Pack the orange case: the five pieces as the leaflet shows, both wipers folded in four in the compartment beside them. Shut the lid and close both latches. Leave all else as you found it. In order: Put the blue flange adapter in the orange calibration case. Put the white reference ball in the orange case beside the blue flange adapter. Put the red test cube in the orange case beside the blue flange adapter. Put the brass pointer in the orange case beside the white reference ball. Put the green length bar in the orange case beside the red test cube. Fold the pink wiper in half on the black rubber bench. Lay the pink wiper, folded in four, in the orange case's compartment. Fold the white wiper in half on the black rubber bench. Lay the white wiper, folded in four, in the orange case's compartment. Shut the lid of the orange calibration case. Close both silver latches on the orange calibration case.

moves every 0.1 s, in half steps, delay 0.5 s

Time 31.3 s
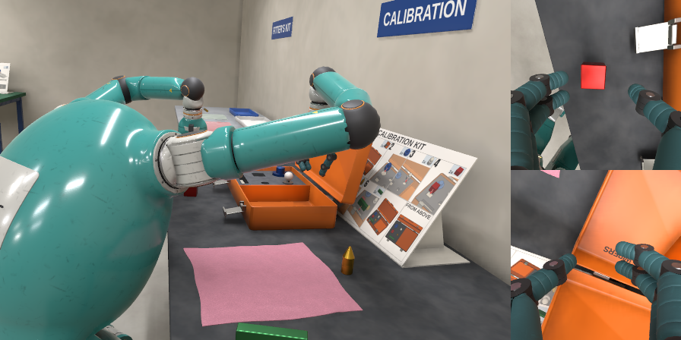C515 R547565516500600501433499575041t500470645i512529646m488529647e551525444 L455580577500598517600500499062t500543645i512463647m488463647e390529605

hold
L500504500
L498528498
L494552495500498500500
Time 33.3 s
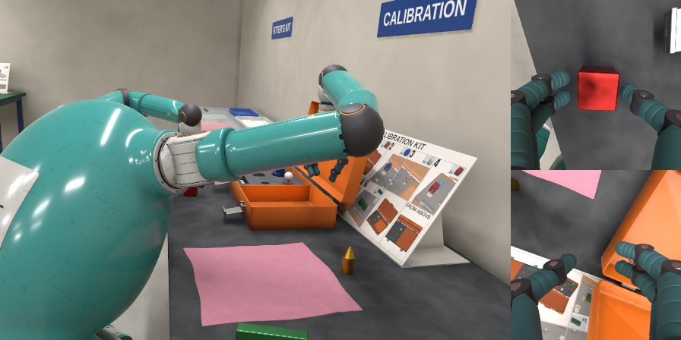C515 R549564503500600500433500575041t500470645i512529646m488529647e548525432 L454599576500599517600500500053t500535645i512466647m488466647e390540607

Lt500501500i500505500m500505500
Lt500499500i500501500m500501500
Lt500491498i500503499m500503499
Lt500485497i500507498m500507498
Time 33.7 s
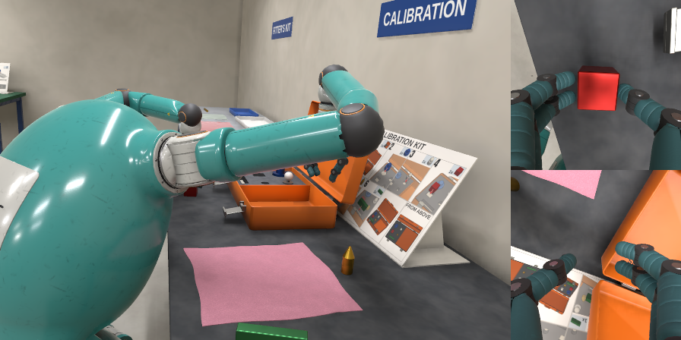C515 R549564503500600500433500575041t500470645i512529646m488529647e548525432 L454599576500599517600500500041t500530645i512472647m488472647e390540607

Lt500481494i500512496m500512496
Lt500483495
Lt500483495i500514496m500514496
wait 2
L500470500
Re500500500 L500440500e499462494
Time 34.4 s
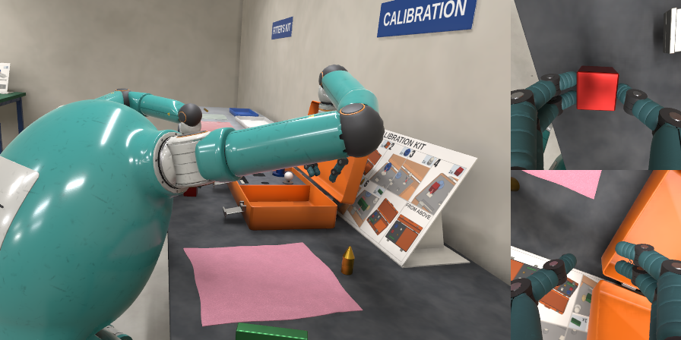C515 R549564503500600500433500575041t500470645i512529646m488529647e548525432 L454599576500599517600500500037t500528645i512474646m488474646e390540607

L500428500
L502428500
L510426505
L521428512500498500500
L546444525500494500500
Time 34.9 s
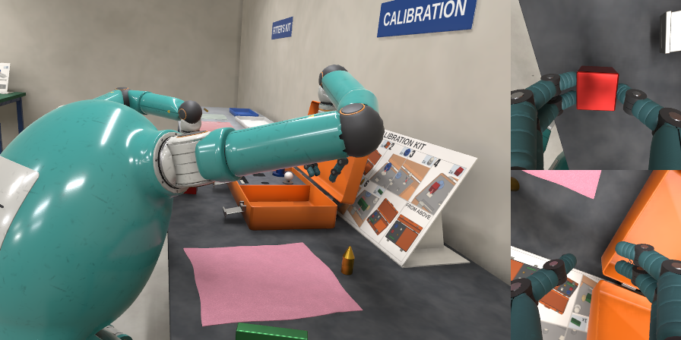C515 R549564503500600500433500575041t500470645i512529646m488529647e548525432 L454595576500598517600500500037t500528645i512474646m488474646e390539607

L569462535500492502500
L584482543500492502500
L591496550500490500500e566498483
L593502550500490498500
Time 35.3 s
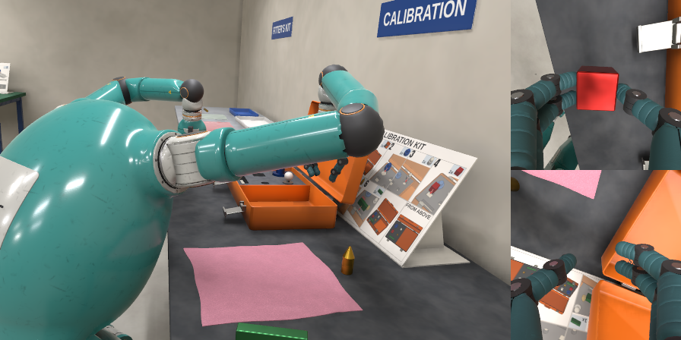C515 R549564503500600500433500575041t500470645i512529646m488529647e548525432 L456577578500598517600500501036t500528645i512474646m488474646e391529605

L593502550502490498500
L593502550502492500500
L593502550500492500500
L586502545500492498500
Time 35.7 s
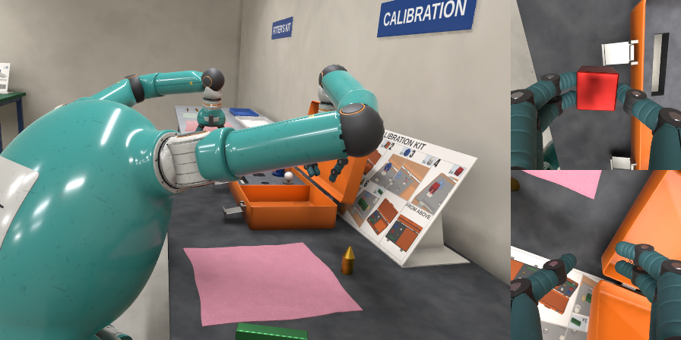C515 R549564503500600500433500575041t500470645i512529646m488529647e548525432 L471572585498599517600501506036t500528645i512474646m488474646e401528603

L578504542502492498500
L567512537502492498500
L553528528502494498500
L534528518
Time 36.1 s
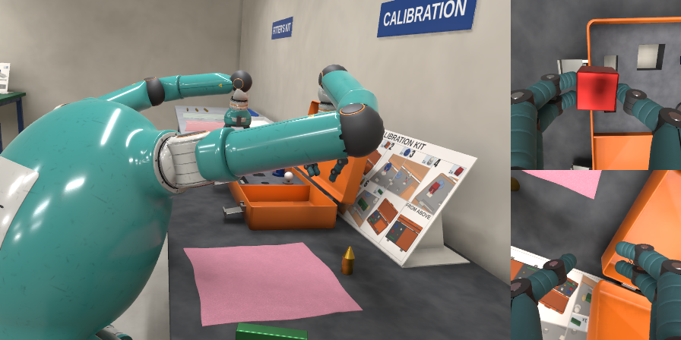C515 R549564503500600500433500575041t500470645i512529646m488529647e548526432 L491572596497599517599501514036t500528645i512474646m488474646e417528597

L515514510
hold
hold
L500502500
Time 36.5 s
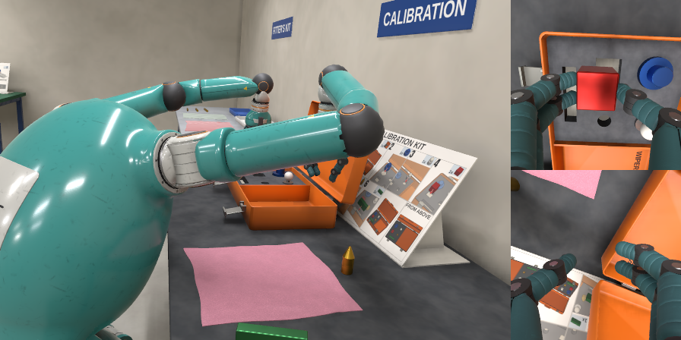C515 R549564503500600500433500575041t500470645i512529646m488529647e548525432 L508574605496599516598501520036t500528645i512474646m488474646e435530585

L500520498500504500500
L498538498500508500500
L498540500
L500530500
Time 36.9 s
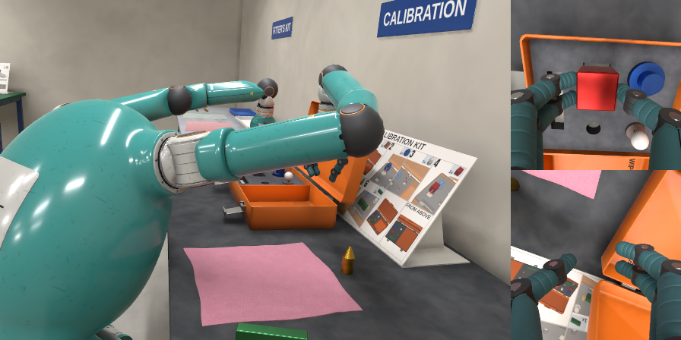C515 R549564503500600500433500575041t500470645i512529646m488529647e548526432 L511576606497598517598500520036t500528645i512474646m488474646e441532580

L500524498
L500522498
L500524500
L500522502
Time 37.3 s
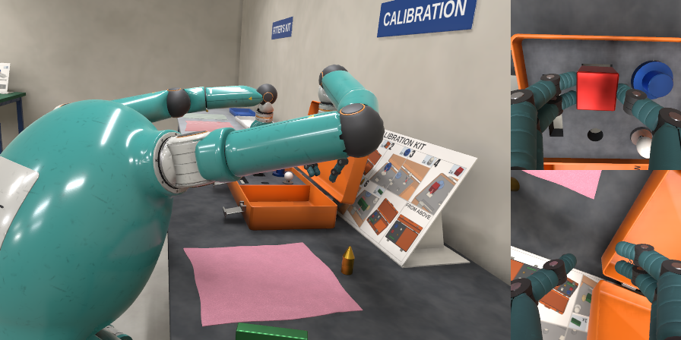C515 R549564503500600500433500575041t500470645i512529646m488529647e548526432 L511583606497598517599500517036t500528645i512474646m488474646e439535583

L498512500
hold
hold
L500500500t500487497i500510498m500510498
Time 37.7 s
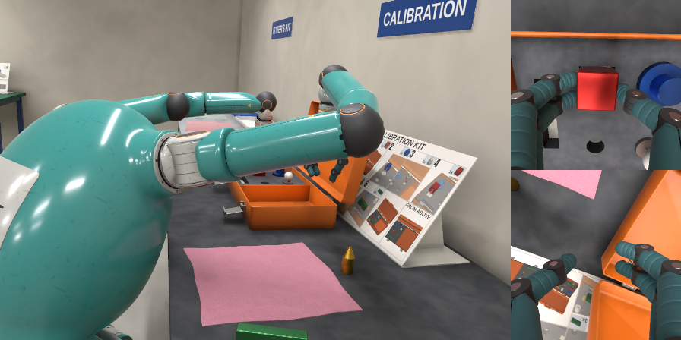C515 R549564503500600500433500575041t500470645i512529646m488529647e548526432 L511588606497598517599500517036t500528645i512474646m488474646e439538584

Lt500496499i500503499m500503499
Lt500501500i500499500m500499500
Lt500502500i500498500m500498500
Lt500503500i500497500m500497500
Lt500504500i500496500m500496500
